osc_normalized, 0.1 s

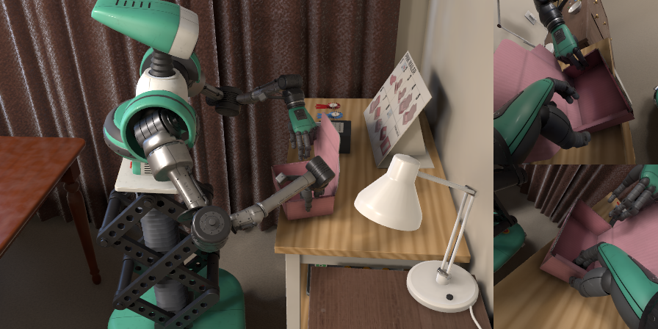R 445 -173 843, 1 1 -100, -4 100 1, 5, tips 15 45 123, 23 64 125, 7 65 124, -11 43 56, -22 42 51. L 444 35 919, 0 -2 -100, -26 96 -2, 63, tips 15 -8 124, 23 -86 125, 6 -85 125, -10 -41 66, -21 -40 59. Base. Camera 261 -1467 1798, 1 85 -52, 100 -4 -5

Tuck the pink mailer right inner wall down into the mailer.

[0.033, 0.066, 0.003, 0.000, 0.002, -0.061, 1.00, 0.000, 0.000, 0.000, 0.000, 0.000, 0.000, 0.000, 0.000, 0.000, 0.000, 0.000, 0.000, 0.000, 0.000, 0.000, 0.019, 0.140, 0.004, 0.002, 0.003, 0.060, -0.32, 0.000, 0.000, 0.000, 0.000, 0.000, 0.000, 0.000, 0.000, 0.000, 0.000, 0.000, 0.000, 0.000, 0.000, 0.000, 0.000, 0.000, 0.000]
